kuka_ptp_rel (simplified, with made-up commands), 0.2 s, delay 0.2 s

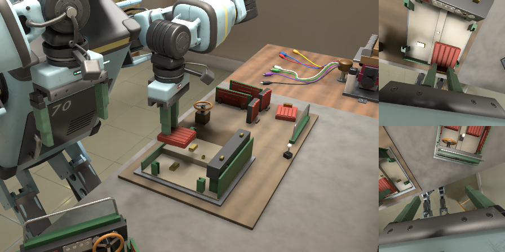R joints 153 45 -89 115 123 -101 74, 389 -188 237, 0 0 -100, 0 -100 0, 110. L joints 141 25 -94 115 -70 87 -78, 394 59 126, 0 1 -100, 23 -97 -1, 25. Torso joints 379. Base. Camera 925 -559 609, -52 68 -51, 78 62 2

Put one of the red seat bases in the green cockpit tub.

R: PTP_REL {A1 -0.03, A2 0.09, A3 -0.01, A4 0.01, A5 -0.03, A6 0.00, A7 -0.07}
L: PTP_REL {A1 -0.70, A2 -0.39, A3 -0.68, A4 0.32, A5 -1.23, A6 -0.50, A7 0.43}
L: GRIP(0.0)
